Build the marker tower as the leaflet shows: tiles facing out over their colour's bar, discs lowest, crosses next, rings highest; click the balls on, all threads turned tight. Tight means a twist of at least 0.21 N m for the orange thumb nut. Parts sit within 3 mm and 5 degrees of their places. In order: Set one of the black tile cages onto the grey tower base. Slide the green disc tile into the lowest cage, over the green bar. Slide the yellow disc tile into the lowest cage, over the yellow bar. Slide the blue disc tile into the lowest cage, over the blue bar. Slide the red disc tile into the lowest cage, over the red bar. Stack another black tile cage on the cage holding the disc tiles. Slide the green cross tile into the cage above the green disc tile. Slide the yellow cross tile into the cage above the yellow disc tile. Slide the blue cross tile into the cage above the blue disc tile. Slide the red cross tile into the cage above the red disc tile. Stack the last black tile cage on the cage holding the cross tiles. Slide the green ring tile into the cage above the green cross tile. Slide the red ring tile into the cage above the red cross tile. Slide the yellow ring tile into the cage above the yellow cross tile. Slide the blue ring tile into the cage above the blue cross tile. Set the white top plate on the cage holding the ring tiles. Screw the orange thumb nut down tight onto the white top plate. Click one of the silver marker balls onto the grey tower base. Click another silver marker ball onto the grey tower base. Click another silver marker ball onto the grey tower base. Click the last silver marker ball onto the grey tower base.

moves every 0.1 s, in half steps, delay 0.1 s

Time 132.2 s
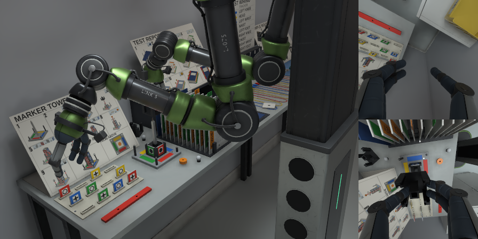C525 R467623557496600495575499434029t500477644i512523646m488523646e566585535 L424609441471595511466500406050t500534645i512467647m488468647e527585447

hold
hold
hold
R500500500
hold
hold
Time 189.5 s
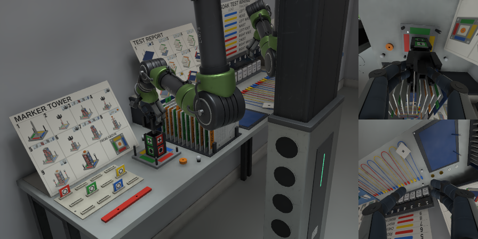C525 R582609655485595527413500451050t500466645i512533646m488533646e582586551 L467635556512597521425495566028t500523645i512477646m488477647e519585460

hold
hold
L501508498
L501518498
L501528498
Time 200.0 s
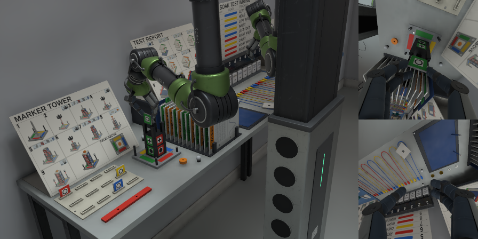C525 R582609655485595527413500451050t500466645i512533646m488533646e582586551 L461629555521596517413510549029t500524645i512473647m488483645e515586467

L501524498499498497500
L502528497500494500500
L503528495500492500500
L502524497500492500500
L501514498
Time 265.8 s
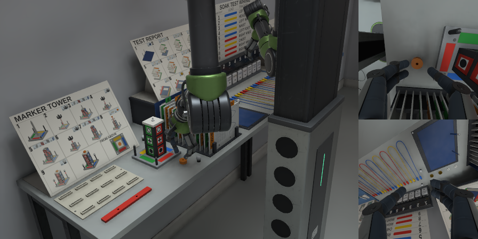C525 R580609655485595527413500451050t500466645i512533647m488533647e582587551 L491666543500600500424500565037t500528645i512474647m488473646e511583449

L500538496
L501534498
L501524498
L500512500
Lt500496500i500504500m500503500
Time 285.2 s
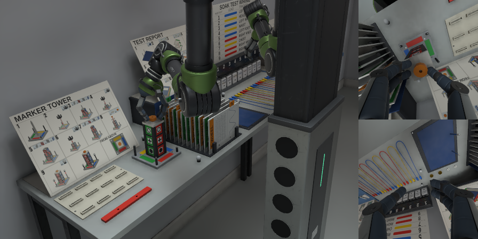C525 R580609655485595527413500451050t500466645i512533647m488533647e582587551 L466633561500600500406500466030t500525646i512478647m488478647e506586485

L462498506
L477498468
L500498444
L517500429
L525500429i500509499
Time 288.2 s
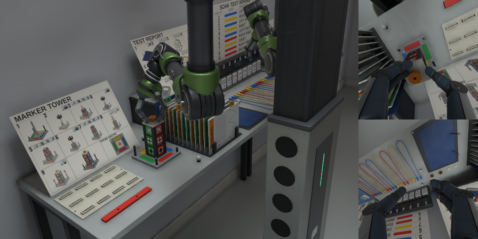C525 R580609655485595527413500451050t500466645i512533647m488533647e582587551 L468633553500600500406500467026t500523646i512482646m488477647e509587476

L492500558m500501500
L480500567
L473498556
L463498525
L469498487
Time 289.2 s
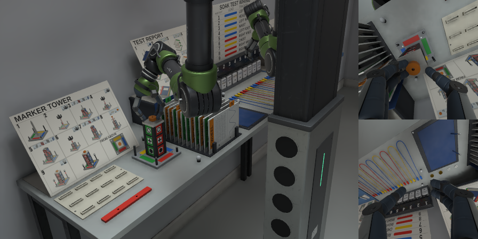C525 R580609656485595527413500451050t500466645i512533647m488533647e582587551 L464633554500600501406500466033t500523646i512476647m488470648e508587478

L533502498i500503500m500509498
L512500535
L492500558i500498501m500501500
L480498567i500499500
L474498554
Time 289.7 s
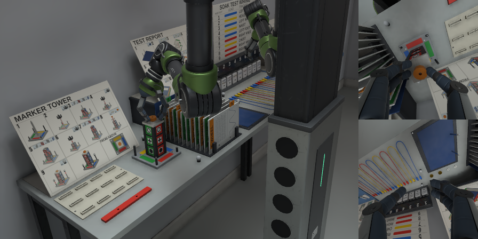C525 R580609655485595527413500450050t500466645i512533647m488533647e582587551 L466633560500600500406500466030t500526646i512478647m488478647e507586483

L463498525
L469498487
L489498455
L509498436
L520500424
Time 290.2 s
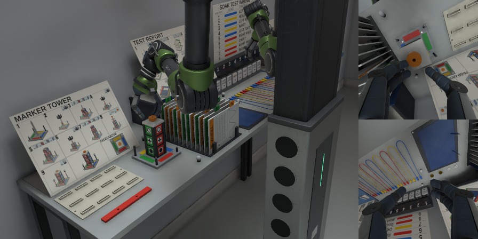C525 R580609656485595527413500451050t500466645i512533647m488533647e582587551 L462633560500600501406500467032t500523646i512469648m488478647e506586483

L519500446i500510498
L517502491i500510498
L509502521i500503500m500510498
L503500527m500509497
Li500498501m500508498
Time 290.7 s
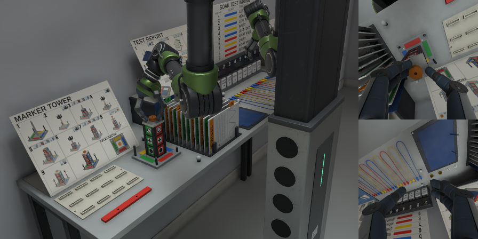C525 R580609655485595527413500451050t500466645i512533647m488533647e582587551 L465633557500600500406500467028t500523646i512479647m488477647e507587481

Li500499500
Lm500501500
hold
Lm500498500
hold
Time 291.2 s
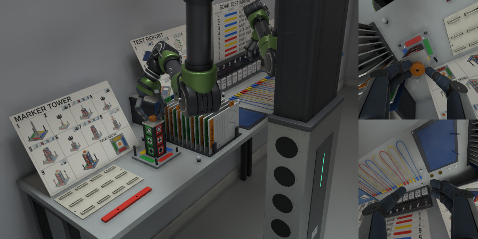C525 R580609655485595527413500451050t500466645i512533647m488533647e582587551 L465633558500600500406500467027t500523646i512478647m488480646e507587482

Lm500498501
L499500497
hold
hold
hold
L502500497
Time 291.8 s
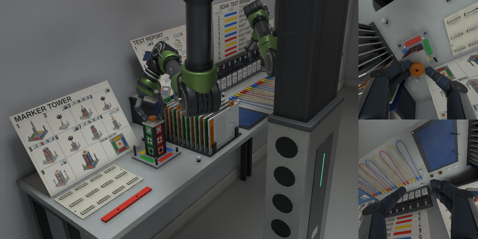C525 R580609655485595527413500451050t500466645i512533647m488533647e582587551 L465633558500600500406500467028t500523646i512478647m488478647e507587482

Lt500495500i500504500m500505500
L501502498i500505500m500506500
Lt500495500i500505500m500506500
Lt500495498i500504499m500505498
Lt500483493i500513495m500513495
Lt500473486i500521491m500521491
L501500498500506500500t500470484i500524490m500524490
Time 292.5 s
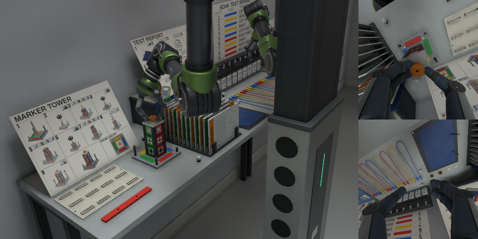C525 R580609655485595527413500451050t500466645i512533647m488533647e582587551 L465633558500600500406500467020t500519645i512481647m488482647e507587482

L501498498500534500500i500524489m500524489
L501498498500566500500
L501498498502588501500
L501498498502598501500m500523490
L501498498502600501500
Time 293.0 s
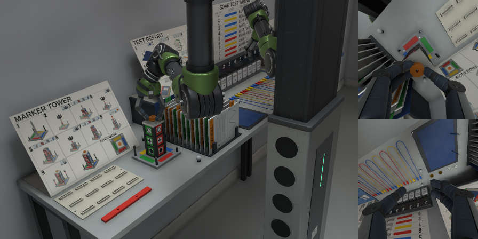C525 R580609655485595527413500451050t500466645i512533647m488533647e582587551 L465634558501600500400501505018t500518644i512482646m488484646e509587474

L502498497502602501500
L502498497502602501500
L502498497501596503500
L500496496502568504500
hold
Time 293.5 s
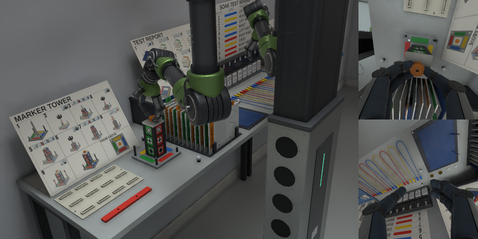C525 R580609655485595527413500451050t500466645i512533647m488533647e582587551 L465634559500600499430501571017t500517644i512482646m488485646e513586467

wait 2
Li500525489m500520491
Lt500478490i500519493m500515494
Lt500492497i500507498m500505498
Lt500501500i500499500m500499500
L499498495t500502500i500498500m500498500
Lt500503500i500497500m500497500
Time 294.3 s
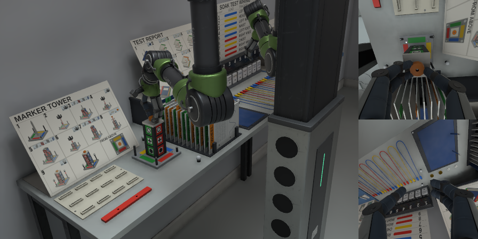C525 R580609655485595527413500451050t500466645i512533647m488533647e582587551 L466633559500600501436499577021t500519645i512480647m488484646e513586466

Lt500503500i500497500m500496500
Lt500505500i500496500m500492500
Li500497500m500491500
Lt500503501m500492500
Lm500497500
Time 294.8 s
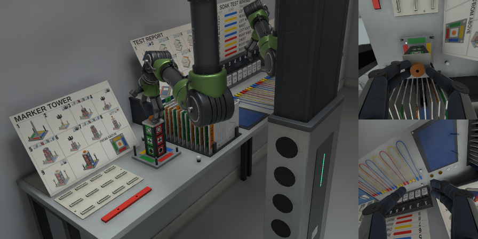C525 R580609655485595527413500451050t500466645i512533647m488533647e582587551 L465633558499600501436499577033t500525645i512475647m488475646e513586466

L501498498500492500500m500501500
L502498497498456499500
L502500497499412497500
L501500498500382500500
L499498497500370500500
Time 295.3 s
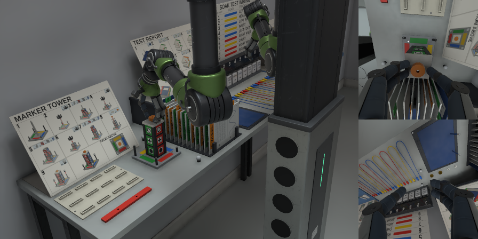C525 R580609655485595527413500451050t500466645i512533647m488533647e582587551 L465634558501600500415501553034t500526646i512475647m488475646e511587470

L498496499499368502500
L499496497499374502500t500496500i500504500m500503500
L501498498499412502500t500489500i500511500m500511500
L501498498499454502500t500492498i500506499m500505499
Lt500498500i500502500m500502500
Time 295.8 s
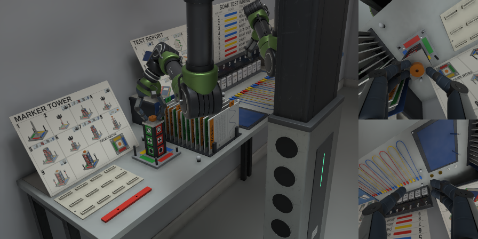C525 R580609656485595527413500451050t500466645i512533647m488533647e582587551 L465633558500600501405500470023t500520646i512480647m488480646e507587481

Lt500494498i500505498m500503499
Lt500482493i500514495m500513496
Lt500472486i500523491m500521492
Lt500469483i500525489m500523490
L502498497500506500500t500470484
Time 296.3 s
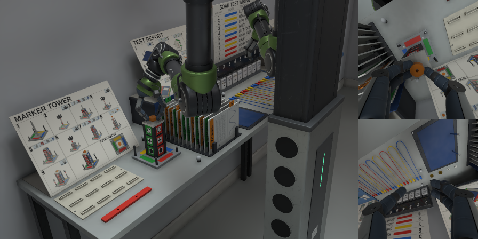C525 R580609655485595527413500451050t500466645i512533647m488533647e582587551 L465634558500600500406500467019t500518645i512481646m488482646e507587481

L502498497500534500500t500471485
L502498497500566500500
L502498497500588500500i500525489
L502498497500598500500
L502498497500602500500m500519492
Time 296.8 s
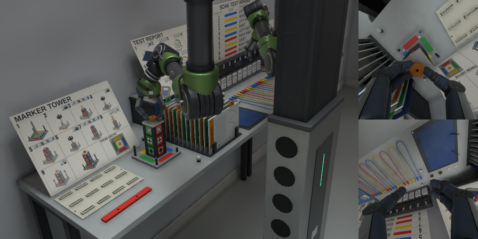C525 R580609655485595527413500451050t500466645i512533647m488533647e582587551 L465634558501600500400501505017t500517644i512481646m488485645e509587475

L501496494502602501500
L502498492502602501500
L502496492502598501500
L501496491501570503500i500527489m500516493
L494496490502538504500i500526490m500515493
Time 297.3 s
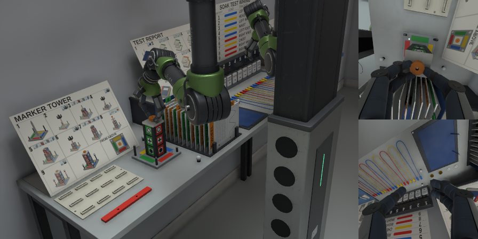C525 R580609656485595527413500451050t500466645i512533647m488533647e582587551 L466634559501600500429501571014t500516644i512480646m488490644e512586468

hold
Li500527488m500512493
hold
Lt500479490i500520493m500509495
Lt500493497i500507498m500503498
Lt500501500i500499500m500499500
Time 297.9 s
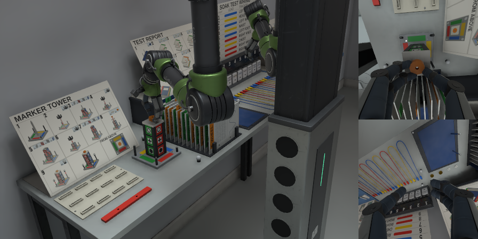C525 R580609656485595527413500451050t500466645i512533647m488533647e582587551 L466634560500600501436499577017t500517644i512477647m488490644e513586467

Lt500502500i500498500m500498500
Lt500503500i500497500m500497500
Lt500504500i500497500m500495500
Lt500511501i500493500m500483501
Lt500509501i500496500m500479502
Lm500476502
L497498489m500480501
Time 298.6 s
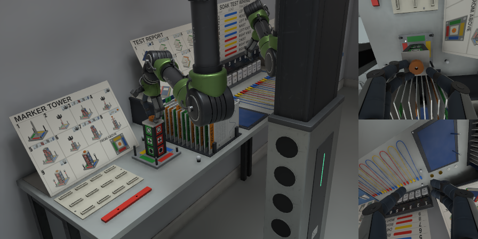C525 R580609656485595527413500450050t500466645i512533647m488533647e582586551 L465633559499600500436499577036t500527645i512471647m488476646e513586466

L500496496i500501500m500496501
L503486499m500504500
L501472503498500499500t500497500i500505499m500504500
L498458508499498497500t500496500i500506499m500510500
L491450516500496496500m500504500
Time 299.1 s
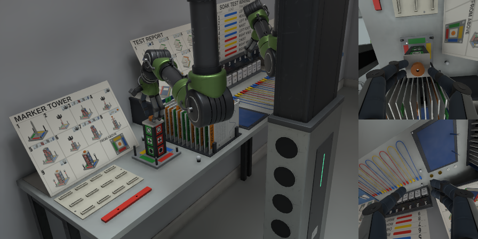C525 R580609655485595527413500451050t500466645i512533647m488533647e582587551 L465630558500600500437500577039t500527645i512474647m488469646e513586468

L479460536501494494500t500497500i500503500m500504500
L467480562503492490500m500505500
L456516585506490490500t500498500i500502500m500503500
L451546598509490489500t500491497i500507498m500508498
L452574597508488491500t500499500i500501500m500501500
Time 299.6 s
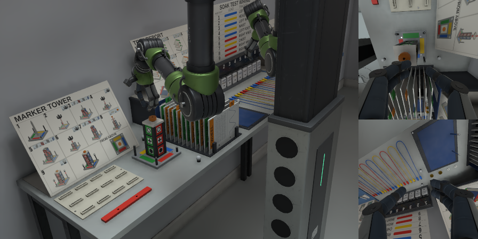C525 R580609655485595527413500451050t500466645i512533647m488533647e582587551 L459627571506600503432502574029t500523645i512478646m488476646e505586483

L458592589509488492500t500493498i500506499m500506499
L465606577511488493500t500504502i500497501m500499501
L472614565513490494500
L478612550514490496500
L485604538513492498500
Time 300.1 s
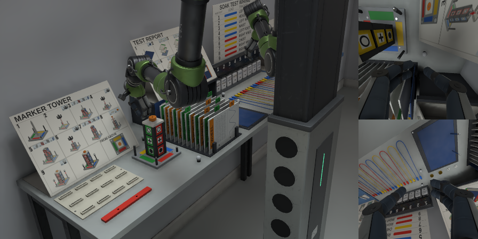C525 R580609655485595527413500451050t500466645i512533647m488533647e582587551 L450649590513599510427503568025t500521645i512480646m488479646e497583498

L494582519510494499500t500501500
L499556506507496500500
L501530498
L502512497
hold
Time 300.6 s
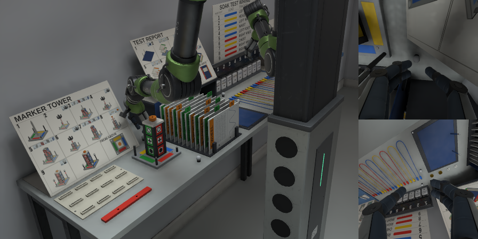C525 R580609655485595527413500451050t500466645i512533647m488533647e582587551 L449663594513598516424500565027t500523645i512479646m488479646e495582501

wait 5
L501498498
hold
L500498500
hold
hold
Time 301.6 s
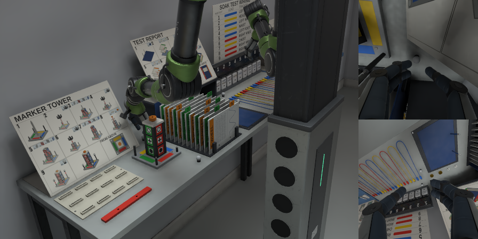C525 R580609655485595527413500451050t500466645i512533647m488533647e582587551 L449663594513598516424500565027t500523645i512479646m488479646e495582501

hold
L501506494
L502516492
L502530492
L501536494
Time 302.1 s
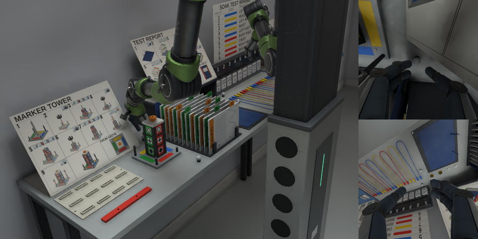C525 R580609655485595527413500451050t500466645i512533647m488533647e582587551 L449666593513598516424500565027t500523645i512479646m488479646e494582502

L499534497
L499524497
L501514498
hold
L501500498
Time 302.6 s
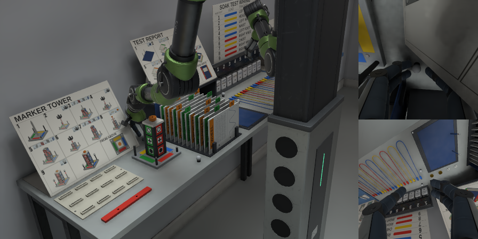C525 R580609655485595527413500451050t500466645i512533647m488533647e582587551 L449671593513598516424500565027t500523645i512479646m488479646e493581504

hold
Lt500496500i500504500m500504500
Lt500495500
Lt500495500i500504500m500504500
Lt500495500i500504500m500505500
Lt500495500i500504500
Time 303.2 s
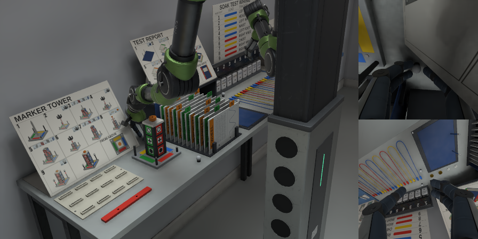C525 R580609655485595527413500451050t500466645i512533647m488533647e582587551 L449671593513598516424500565018t500518645i512483646m488483646e493581504

Lt500495500i500504500m500504500
Lt500495500i500504500m500505500
Lt500499500i500500501
Lm500502500
Lt500491496i500507497m500506497
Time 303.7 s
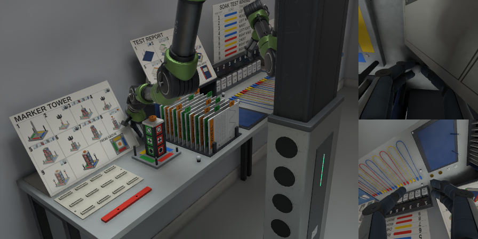C525 R580609655485595527413500451050t500466645i512533647m488533647e582587551 L449671593513598516424500565012t500514646i512485647m488487647e493581504

Lt500484492i500513494m500511495
Lt500485493i500511495m500510495
Lt500484493i500512495m500511495
L501492498t500485494
L501484498
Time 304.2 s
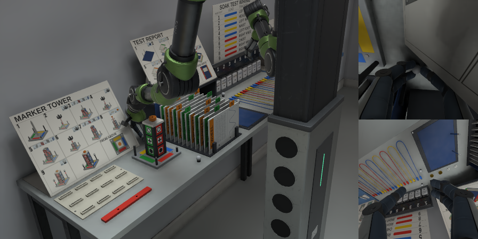C525 R580609655485595527413500451050t500466645i512533647m488533647e582587551 L449671593513598516424500565007t500511644i512486646m488488646e493581504

L502472497
L502460497
L507448495500498500500
L510438490
L513430477499496502500
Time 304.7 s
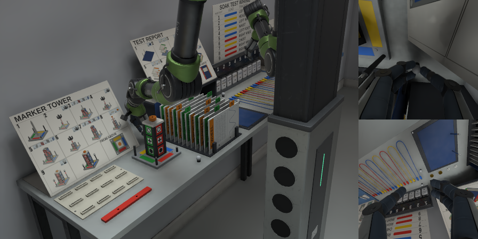C525 R580609655485595527413500451050t500466645i512533647m488533647e582587551 L450662593513598516424500565007t500511645i512486646m488488646e496583499

L511422465499494502500t500484492i500514495m500513495
L503424451497492501500t500481491i500515494m500514494
L491428439498490499500t500479489i500517493m500516493
L473438427498488496500t500480489
L461446415499486495500
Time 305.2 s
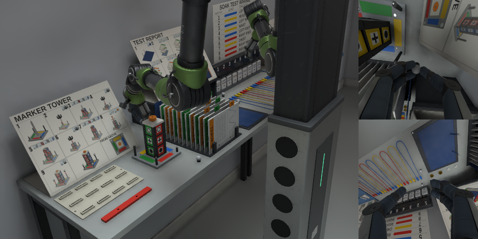C525 R580609655485595527413500451050t500466645i512533647m488533647e582587551 L449646582512598516420500559006t500511644i512486646m488488646e501585488

L457460413499486495500
L461474415499486497500
L473492422499488497500
L485508429500488500500
L499526437500488500500
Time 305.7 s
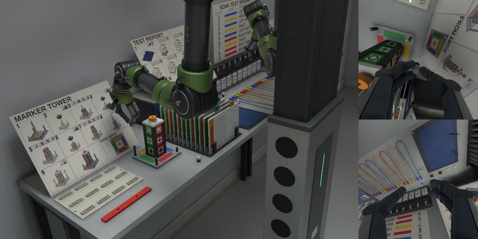C525 R580609655485595527413500451050t500466645i512533647m488533647e582587551 L442641564513598517414502551006t500510644i512486646m488488646e505587480

L509540448501486503500
L515546462501488503500
L515548474501492503500
L512538486501494503500
L508526493
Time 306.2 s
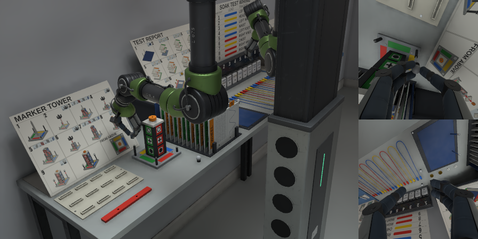C525 R580609655485595527413500451050t500466645i512533647m488533647e582587551 L444651557510598519410501544006t500510644i512486646m488488646e510587474

L506512497
L504506498
hold
hold
L501498498
hold
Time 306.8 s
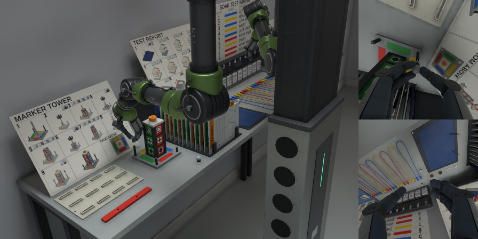C525 R580609655485595527413500451050t500466645i512533647m488533647e582587551 L444652556509598519410500543006t500510644i512486646m488489646e511587473

hold
Lt500481490i500518492m500517492
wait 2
L501508498503500499500
L498518499504502498500t500486494i500514495m500513495
L498522499t500488495i500513495m500512495
L498520499
L501516498t500487494
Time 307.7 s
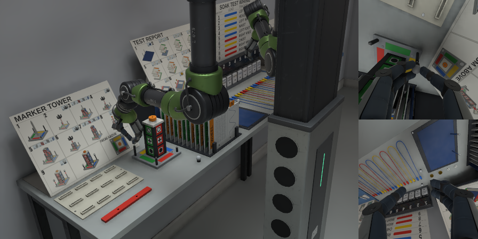C525 R580609655485595527413500451050t500466645i512533647m488533647e582587551 L444655557510597520410500544007t500511645i512486646m488489646e510587474

L501514498
L503514499
L503512499
L503516499t500485493i500515494m500513494
L503518499t500482491i500516493m500515493
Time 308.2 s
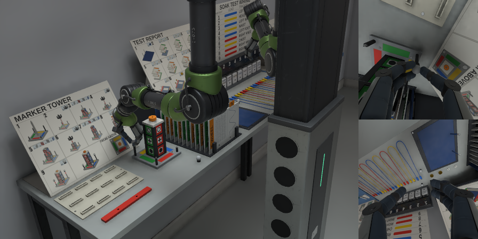C525 R580609655485595527413500451050t500466645i512533647m488533647e582586551 L444657557510597521410500544007t500511644i512486646m488489645e510587474

L503518499t500480490i500517493m500516493
hold
Lt500480489m500515494
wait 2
L503508499
L502502497
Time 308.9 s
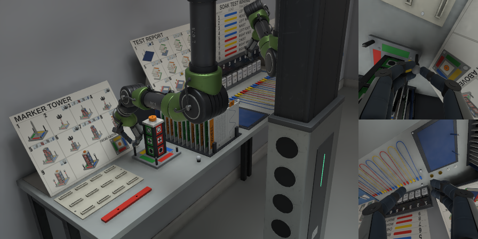C525 R580609655485595527413500451050t500466645i512533647m488533647e582587551 L444658557510597521410500544006t500510644i512486646m488489645e510587474

L502496497
L501490498
L501490498
Lt500485494i500514495m500511496
Lt500485493i500515494m500512495
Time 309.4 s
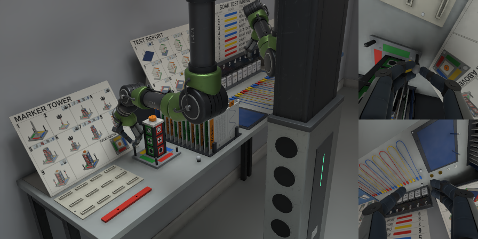C525 R580609655485595527413500451050t500466645i512533647m488533647e582587551 L444657557511597520410501544006t500510644i512486646m488489646e510587474

Lt500482492i500517493m500514494
Lt500480490i500518492m500516493
Lt500485492i500514494m500512495
L501492498t500495498i500505499m500504499
Lt500501500i500499500m500499500
Lt500503500i500498500m500497500
Lt500504500i500497499m500497499
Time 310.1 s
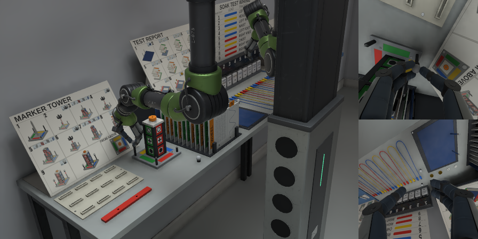C525 R580609655485595527413500451050t500466645i512533647m488533647e582586551 L444657557510597520410500544008t500511644i512484648m488488646e510587474

Lt500505500i500497499m500496500
Lt500507500i500496499m500494500
Lt500506501i500498500m500495501
Li500499500
hold
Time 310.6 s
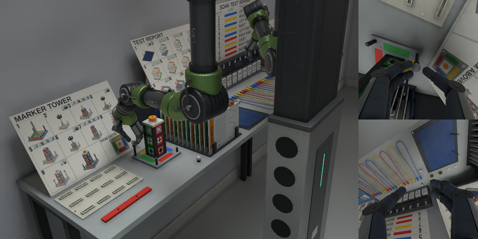C525 R580609655485595527413500451050t500466645i512533647m488533647e582587551 L444656557510597520410500544021t500519645i512480646m488482646e510587474

L504496498m500499500
L503486499t500501500m500499500
L502474497t500503500i500498500m500497500
L501466489
L506462478
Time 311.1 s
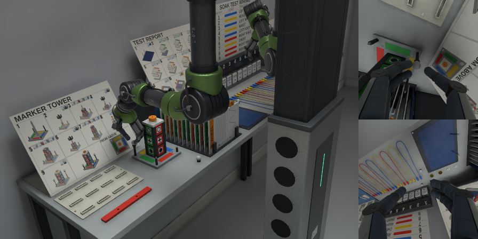C525 R580609655485595527413500451050t500466645i512533647m488533647e582587551 L444653556510597520410500544026t500522645i512479647m488479647e511587473

L522464453
L544468431
L577478417
L602488418499500502500
L622502432
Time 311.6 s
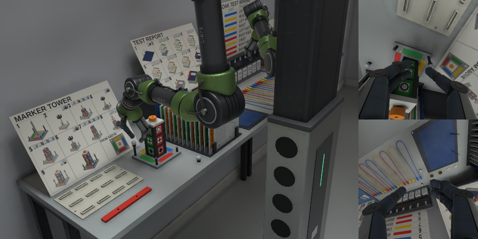C525 R580609655485595527413500451050t500466645i512533647m488533647e582587551 L456647543510597520410500544028t500523645i512478647m488478647e523584459

L633512449
L639520471500498500500
L640528488
L637536502
L632544516
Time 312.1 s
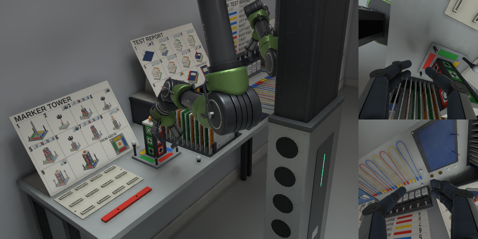C525 R580609655485595527413500451050t500466645i512533647m488533647e582587551 L486651536508598520410499543028t500523645i512478647m488478647e520578437

L619550526499500497500
L598554533
L565548535
L536536530498500499500
L514520520
